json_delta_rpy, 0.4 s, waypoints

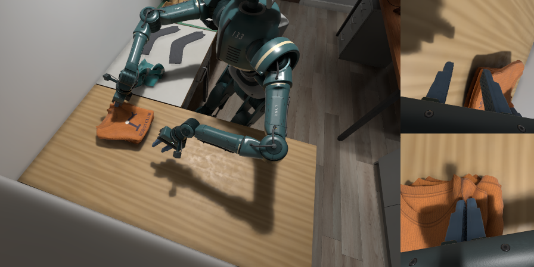R 648 -137 872, 46 -23 -86, -55 -83 -8, 3. L 546 190 881, 62 -28 -73, 55 -52 66, 39. Base. Camera 569 614 1673, -24 -44 -87, -89 45 1

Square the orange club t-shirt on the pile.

{"right": {"position": {"x": -5.4, "y": -6.2, "z": 2.0}, "rotation": {"roll": 5.6, "pitch": -5.2, "yaw": -1.5}, "grip": 0.00}, "left": {"position": {"x": -0.2, "y": -1.1, "z": 0.4}, "rotation": {"roll": -0.4, "pitch": -0.6, "yaw": 0.1}}}
